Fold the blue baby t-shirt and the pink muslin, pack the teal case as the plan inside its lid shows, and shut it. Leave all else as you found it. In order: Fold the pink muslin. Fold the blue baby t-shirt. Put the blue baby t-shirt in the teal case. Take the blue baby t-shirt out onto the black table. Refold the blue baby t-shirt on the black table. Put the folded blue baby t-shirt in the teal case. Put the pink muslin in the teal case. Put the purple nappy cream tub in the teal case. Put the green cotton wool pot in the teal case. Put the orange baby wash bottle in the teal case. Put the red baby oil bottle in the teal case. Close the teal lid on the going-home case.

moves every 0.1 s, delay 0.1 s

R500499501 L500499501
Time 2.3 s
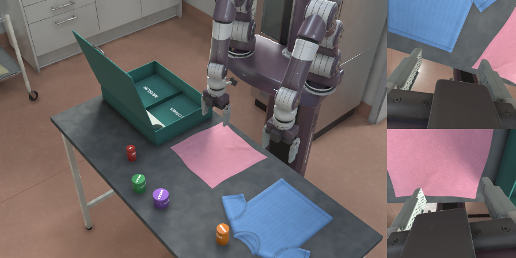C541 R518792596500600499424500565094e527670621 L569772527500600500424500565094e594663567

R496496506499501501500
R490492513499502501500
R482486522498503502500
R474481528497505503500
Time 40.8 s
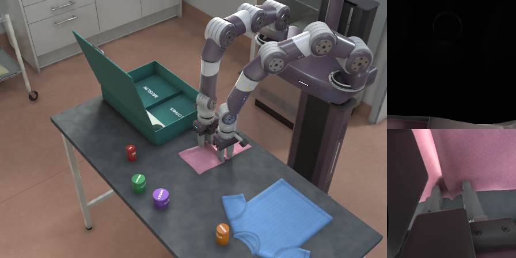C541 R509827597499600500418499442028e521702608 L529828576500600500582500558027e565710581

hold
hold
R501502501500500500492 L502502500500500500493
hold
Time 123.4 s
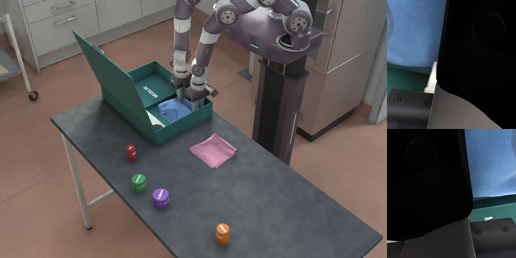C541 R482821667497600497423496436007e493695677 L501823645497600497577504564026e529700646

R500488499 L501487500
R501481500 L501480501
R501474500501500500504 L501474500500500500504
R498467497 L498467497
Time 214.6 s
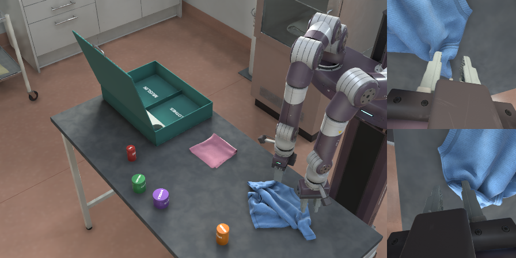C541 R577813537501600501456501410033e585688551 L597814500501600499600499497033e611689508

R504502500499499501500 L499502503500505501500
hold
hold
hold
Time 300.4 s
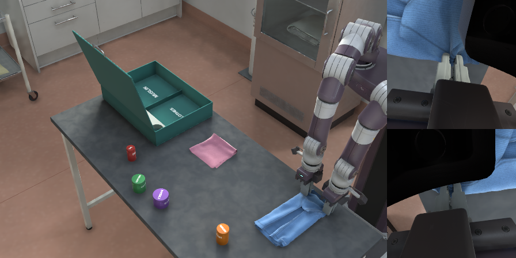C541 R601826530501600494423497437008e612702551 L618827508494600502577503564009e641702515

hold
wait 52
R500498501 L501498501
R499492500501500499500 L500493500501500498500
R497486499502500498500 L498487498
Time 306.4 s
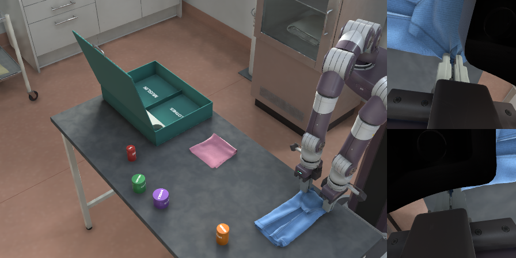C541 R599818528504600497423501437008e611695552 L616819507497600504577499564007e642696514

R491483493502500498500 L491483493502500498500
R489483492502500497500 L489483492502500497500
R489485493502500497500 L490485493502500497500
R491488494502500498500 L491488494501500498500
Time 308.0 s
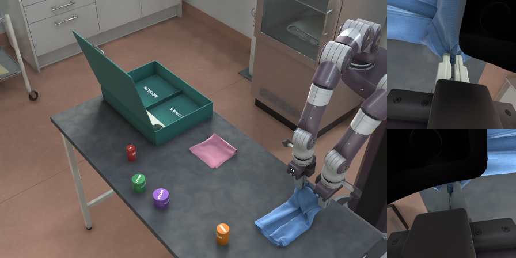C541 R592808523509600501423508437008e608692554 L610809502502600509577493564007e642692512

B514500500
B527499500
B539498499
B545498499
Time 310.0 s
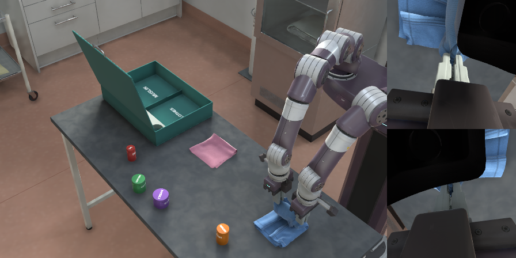C541 R570809506512599503423511437008e586696537 L587811484505599511577489563007e620697494

R493511495503500496500 L494511494503500496500
R494511495502500497500 L494511495503500497500
R494512496502500497500 L494512496502500497500
R495513497502500498500 L495512496502500497500
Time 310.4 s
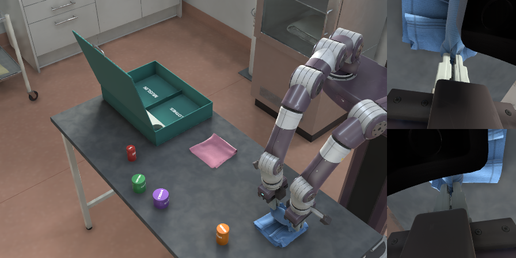C541 R566815503518598508424519438008e584707536 L584816482511598516576481563007e619707493

R496511498501500498500 L496511497
R498507498501500499500 L498507499501500500500
R500503500 L500503500
L501500500500500500500
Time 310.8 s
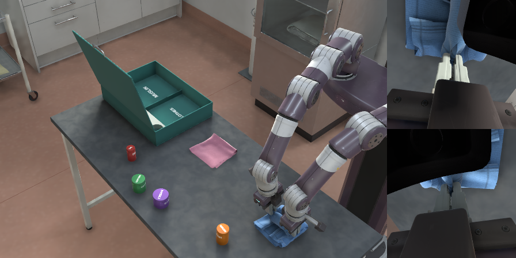C541 R565819502520597510425522438008e583714536 L582820481513598518575478562007e619714492

hold
hold
hold
hold
R500499501499500501512 L501499501499500501513
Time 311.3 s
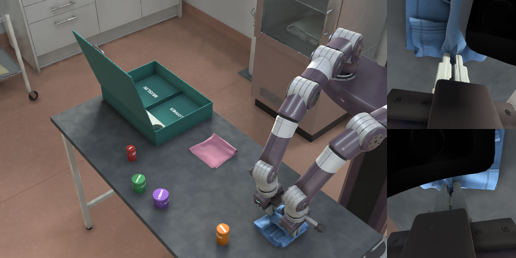C541 R565819502520598510425521438008e583714536 L582820480513598518575478562007e619715492

R500498501498500502532 L501498501498500502533
R501497501498500503500 L501497501498500502500
R502496501498500503521 L502496502497500503519
R502495501496500504500 L502496502496500504500
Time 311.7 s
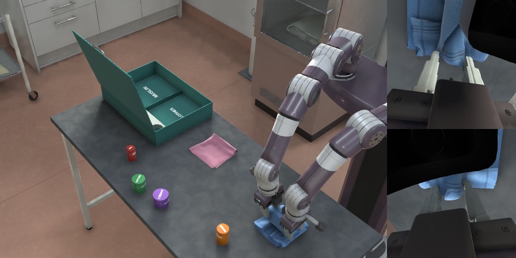C541 R565818502516598507424517437060e583710536 L582819481510598515576483563060e619711493

R502495501495500505520 L502495501496500505520
R502496502495500506500 L502496501495500506500
R502497502495500507507 L502496502494500507508
R502497501495500507500 L502497502495500507500
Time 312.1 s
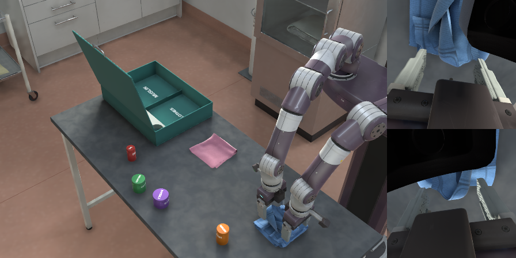C541 R565817503508600500423506437087e585703536 L583818481501600508577494564088e619704494

R502498501496500506500 L502498501496500506500
R502499502497500503500 L501499500497500503500
hold
R500499501500500500500 L501500501
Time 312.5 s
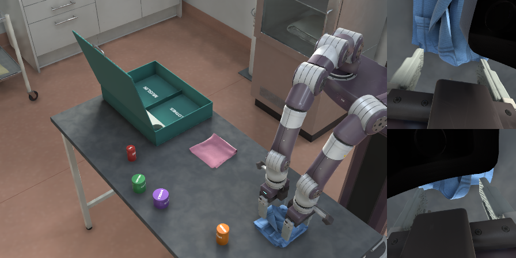C541 R566817503503600495423499436087e586700536 L583818481496600503577501564088e620701495

R500499500
hold
hold
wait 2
R502500500498500500500 L501500503501500502500
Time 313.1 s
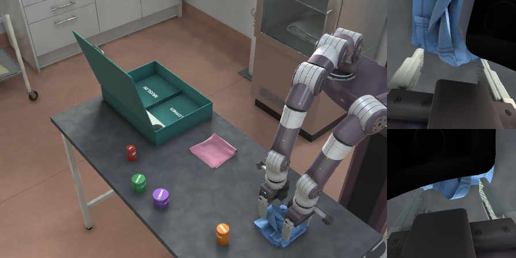C541 R566817503503600495423499436087e586700536 L583818481496600503577501564088e620701495

R504502499496500499500 L501501505502500504500
R504504498495500499500 L500504505502500505500
R502506497494500500500 L497506503501500506500
R497505494 L494505498
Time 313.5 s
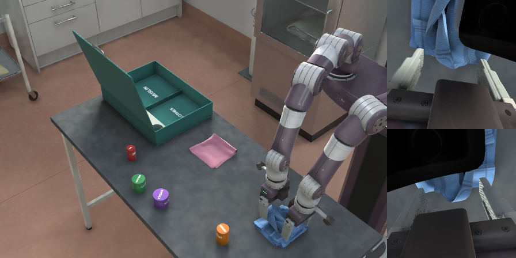C541 R567818502504599490423496437087e585701537 L583820483491599506577504564088e620702494

R491503492498500501500 L491503493500500502500
R488501490 L488501491500500502500
R487500490499500501494 L487500490499500502493
R487499490498500502500 L487499489498500502500
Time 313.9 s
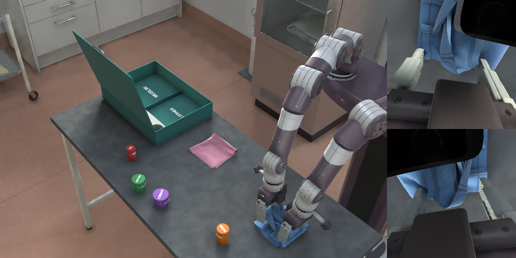C541 R563820498503599487423494437086e584705537 L578821480487599506577506564084e620705493

R487499489498500502491 L487498489498500502491
R487499489498500502500 L487498490498500503500
R487498489497500503488 L487499489498500503489
R487499490497500504500 L487499489497500503500
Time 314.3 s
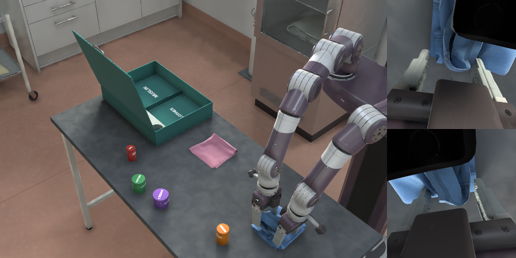C541 R557820493500599485423490437061e583709537 L572821475484599503577510563061e620709492

R486499489497500504490 L487499489497500503488
R486499489497500504490 L486499489497500504500
R487499490497500504490 L487499489497500504491
R488498490497500504500 L487497489497500504500
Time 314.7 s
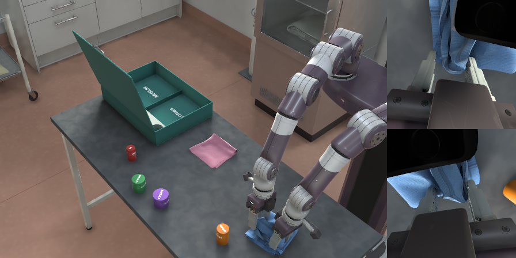C541 R551820488495598481424484437040e582712537 L566821470480598499576516563040e620713492

R489496491497500503497 L489495491497500503500
R492490494 L493490494498500502500
R496485497 L496485497
R499482499 L499482499
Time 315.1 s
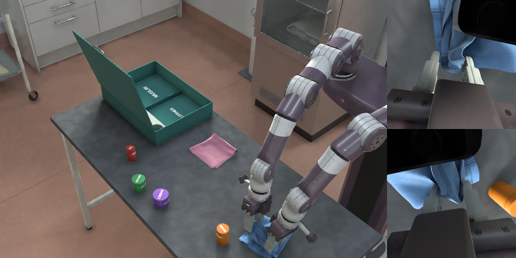C541 R547817485492597478424479438038e582712538 L562819466477597496576521562040e620712491

R502483502501500500504 L503483501500500499500
R504484506503500499500 L507484503500500497500
R507486509505501499500 L510486505501499495503
R508486510506501498500 L512486506501499493500
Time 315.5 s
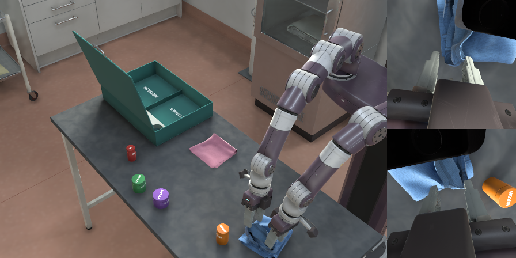C541 R547811486493598480424481437042e582705537 L563812467479598496576519562040e620705492

R508487510507501498500 L513487506501499493500
R507489510506500498500 L511489505500500495500
R505492507504500499503 L508493504500500496500
R503496504 L504496503
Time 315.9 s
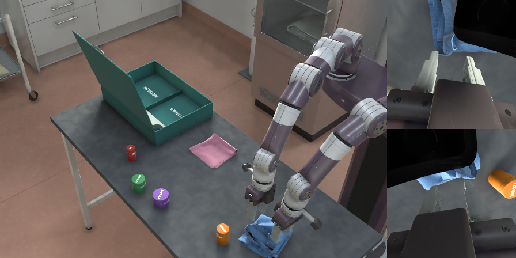C541 R550806490495599488423488437043e583700537 L568807469487599497577512563043e620700493

hold
R501499501
hold
hold
hold
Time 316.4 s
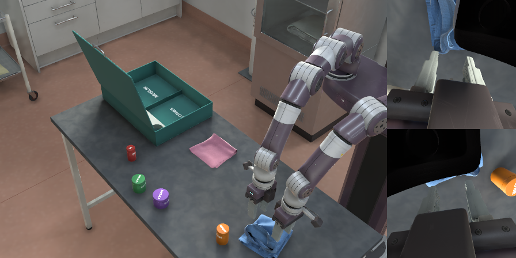C541 R551806490495599489423489437045e584700537 L568807469488599497577511563043e620700493

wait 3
R502499501 L502499501 B501499501
R502499502500501500500 L502499502500501500500 B501497503
R502499502 L502499502 B502495505
R503499503500501500500 L502499503500501500500 B503494506
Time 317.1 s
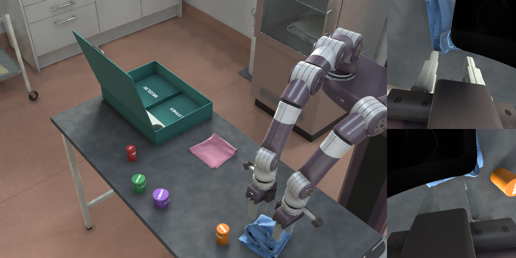C541 R551806490495599489423489437045e583700537 L568807469488599497577511563043e619700493

R504499504500501500500 L502499503500501500500 B503493507
R504500505500502500500 L502499503500502500500 B504492508
R505499505500502500500 L503499503500502500500 B504490510
R505498504500502500500 L503499503500502500500 B505489511
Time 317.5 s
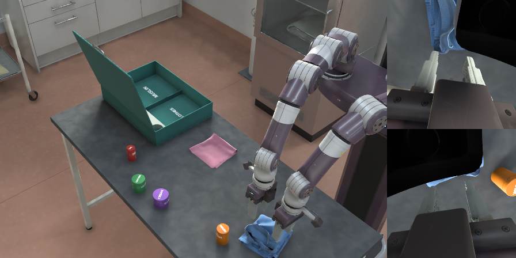C541 R551806490495599489423489437045e581698537 L568807469488599497577511563043e618699494

R506499505500503500500 L504499504500503500500 B505488512
R506499506500503500500 L504498504500503500500 B506487513
R506499506500503500500 L504499504500503500500 B506486514
R506499506500503500500 L504499505500503500500 B507486515
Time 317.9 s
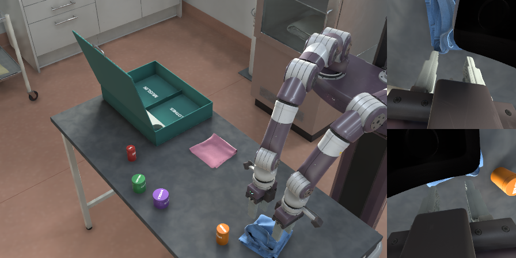C541 R551806490495599489423489437045e578696536 L568807469488599498577511563043e616698494

R506499506500503500500 L504499505500503500500 B507486515
R507499506500503500500 L505499504500503500500 B507485516
R507499507500503500500 L505499504500503500500 B507484516
R507499507500503500500 L505499505500503500500 B507484516
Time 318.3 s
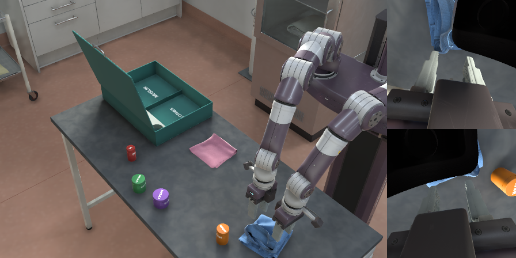C541 R551806490495599489423489437045e575694535 L568807469488599498577510563043e614696495

R507499507500503500500 L504499505500503500500 B507485516
R507499507500503500500 L505499505500503500500 B507485516
R507499506500503500500 L505499504500503500500 B507485515
R507499505500503500500 L504499504500503500500 B507485515
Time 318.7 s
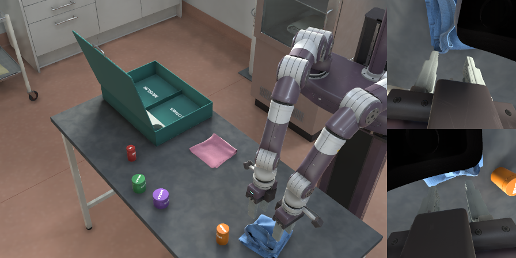C541 R551806490495599489423489437045e571692533 L568807469488599498577511563043e611695496

R507499506500503500500 L504499504500503500500 B507486514
R506499506500503500500 L504499504500503500500 B506486514
R505499505500503500500 L504499503500503500500 B506487513
R505499505 L504499504500503500500 B505489512
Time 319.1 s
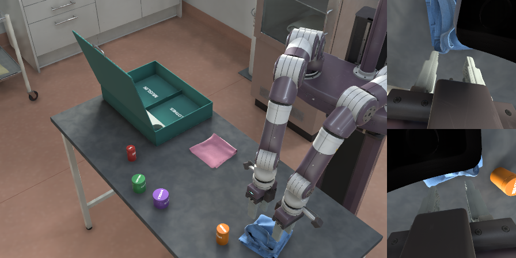C541 R551806490495599489423489437045e568690532 L568807469488599498577511563043e609694496

R505499505500502500500 L503499504 B505490510
R505499504 L504500503500501500500 B504491509
R504499503500502500500 L503499502500502500500 B503492508
R503499503 L502499502 B503493507
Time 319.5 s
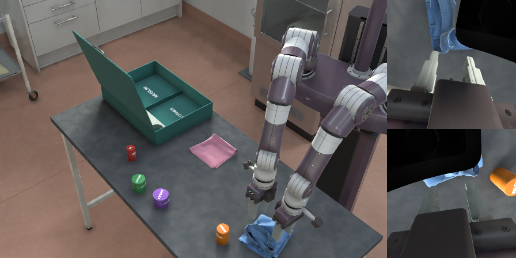C541 R551806490495599489423489437045e566689531 L568807469489599498577510563043e608693497

R503499503 L502499502 B503495505
R502499502 B502496504
R502499501500501500500 L501499501500501500500
R502499501
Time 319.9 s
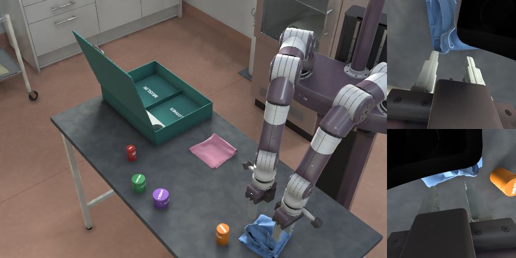C541 R551806490495599489423489437045e566689531 L568807469489599498577510563043e607693497

hold
R501499501
hold
hold
R501500501500498500494 L501500503500498500496
